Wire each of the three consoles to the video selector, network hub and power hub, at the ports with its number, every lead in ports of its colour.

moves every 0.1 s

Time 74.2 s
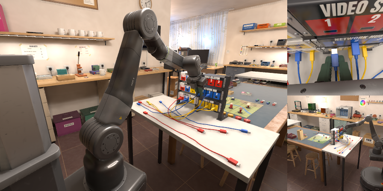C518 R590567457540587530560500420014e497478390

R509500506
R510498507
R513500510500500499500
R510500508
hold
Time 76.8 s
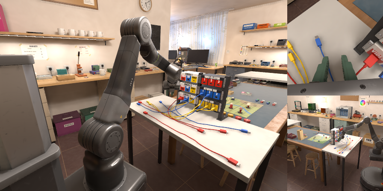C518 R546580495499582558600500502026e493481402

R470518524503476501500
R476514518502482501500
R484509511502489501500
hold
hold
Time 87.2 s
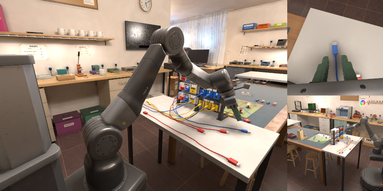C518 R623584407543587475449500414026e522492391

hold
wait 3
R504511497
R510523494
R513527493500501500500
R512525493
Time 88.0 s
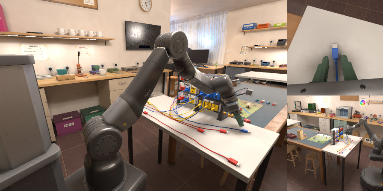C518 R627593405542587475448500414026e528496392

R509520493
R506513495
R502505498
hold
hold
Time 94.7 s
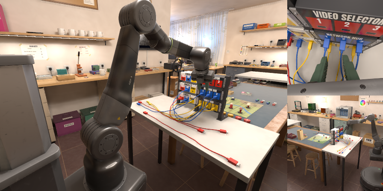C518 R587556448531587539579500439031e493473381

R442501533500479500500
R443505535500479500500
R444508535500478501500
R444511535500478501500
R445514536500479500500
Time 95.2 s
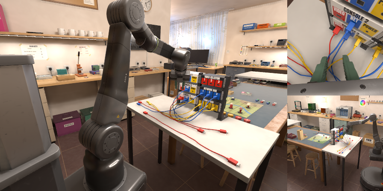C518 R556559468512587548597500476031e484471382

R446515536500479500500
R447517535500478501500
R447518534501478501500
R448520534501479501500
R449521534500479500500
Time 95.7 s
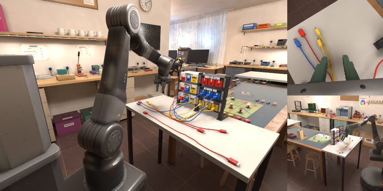C518 R526569487492587549599500517031e481474393

R449523533500478500500
R452523530501478501500
R459521525501479501500
R466518519500481500500
R474515513500485500500
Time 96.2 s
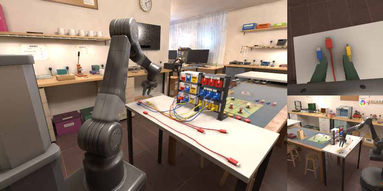C518 R502581503473587542584500554031e480481408

R482510508500491500500
R492504503501496500500
R498500500
hold
hold
R501499499
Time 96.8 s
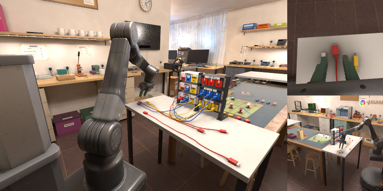C518 R497584506470587540579500561031e479483411

hold
R502499499
R502499499
hold
hold
R495511504
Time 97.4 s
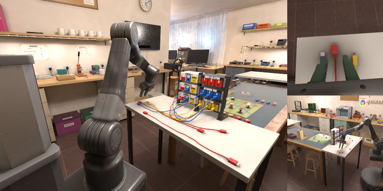C518 R498584506470587540579500561031e480483411

R491523509
R490528511
R490525511
R492520508
R495514505
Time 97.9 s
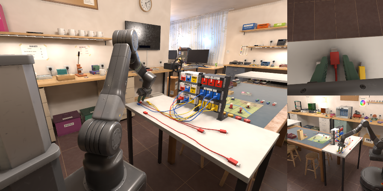C518 R493598512470587540579500561031e479490420

R497506502
R499501500500500500500
hold
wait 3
R499499499
hold
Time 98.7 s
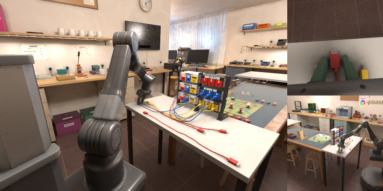C518 R492600512470587540579500561031e479491422

hold
hold
R500498499500500500469
hold
R500499499
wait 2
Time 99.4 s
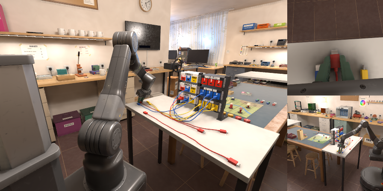C518 R492599512470587540579500561018e479491422

hold
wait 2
R506488497500506500500
R514475495500513500500
R524466491500520500500
R533464488500527500500
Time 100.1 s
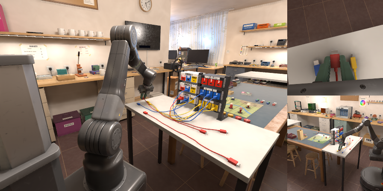C518 R500588510480587546591500540018e478486415

R541465484500530500500
R546468482500530500500
R550472481500529500500
R552474480500529500500
R553477479500530499500
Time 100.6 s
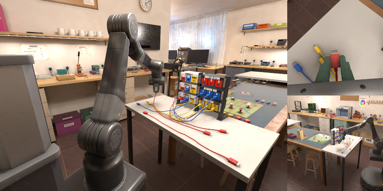C518 R527572499507587549599501485018e479478402

R553480479500530499500
R555484480501530500500
R555487481500530500500
R550491484500530499500
R542496487500529499500
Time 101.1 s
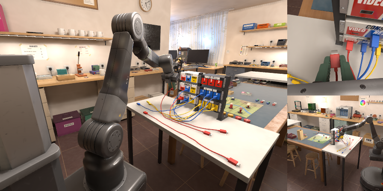C518 R556565490533586538575500433018e484478399

R532499492500523499500
R523501496500516500500
R512501497500508500500
R503500498
hold
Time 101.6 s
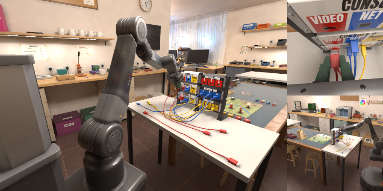C518 R564566488540586530560500420018e488480403

R499499500500500500500
R500500500
R505500503
R509500507500501500500
R509500508
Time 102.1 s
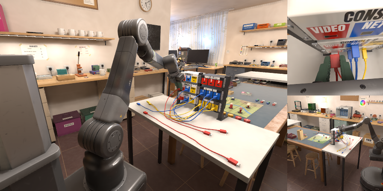C518 R567566490540587529559500419018e489482405

R508500506
R509499506
R511500508
R509500507
hold
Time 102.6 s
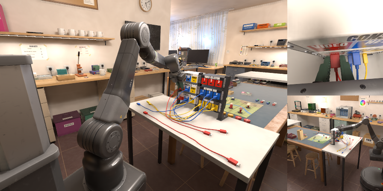C518 R570566492539587528559500419018e492485408

R503500503
R500500501
R500500500
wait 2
R500499499500500500500
hold
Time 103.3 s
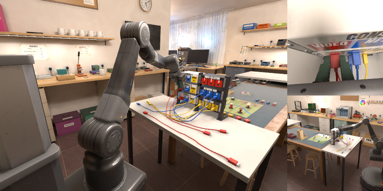C518 R570566492540587529559500419018e491484407

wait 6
R499499499500500500512
hold
hold
hold
R498497498500499500500
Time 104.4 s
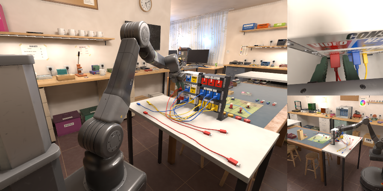C518 R569566492540587529559500419030e491484407

R492487497501493499500
R483479495501487499500
R470478493500479500500
R460485495500472500500
R455499499500470500500
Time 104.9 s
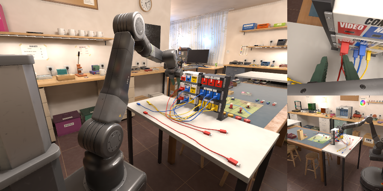C518 R557558490530586541581500441030e485477397

R454513503500469500500
R456522505499469500500
R458526505499470500500
R460529505500469501500
R462530505500469501500
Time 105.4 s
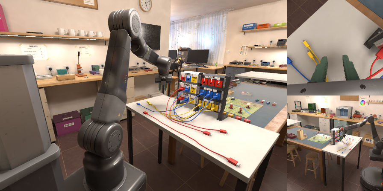C518 R533570493502587550600500496030e483476397

R464530504500469500500
R465528503500471500500
R471522501500477500500
R479515500500485500500
R490507499500492500500
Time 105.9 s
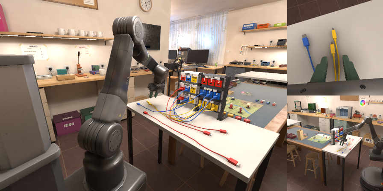C518 R516584495479587545591500542030e484480404

R497502499
hold
hold
R497510505500500500492
R493522511
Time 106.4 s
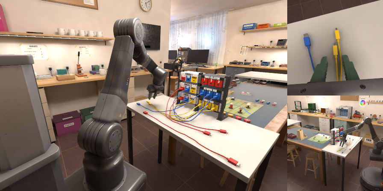C518 R515588496478587545590500544030e485481406

R492526513500499500500
R492524512
R494519509
R496513506
R497506503
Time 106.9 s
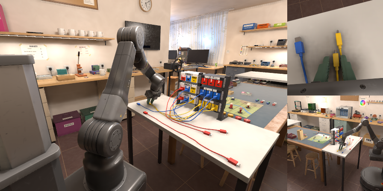C518 R511599502478587544589500545022e486487415

hold
R500499499
hold
R500499499500500501477
hold
hold
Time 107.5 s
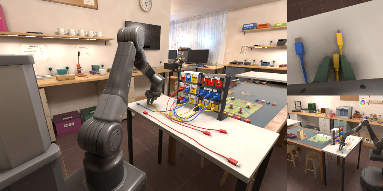C518 R511599502477587545589501545022e486487415

hold
hold
hold
hold
hold
R504487495500505499500
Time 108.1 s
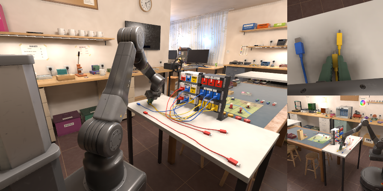C518 R512598502478587545590501544010e486487415

R509474490500511500500
R515464485500518500500
R522460481500523500500
R531457477500525500500
R539457473500526500500
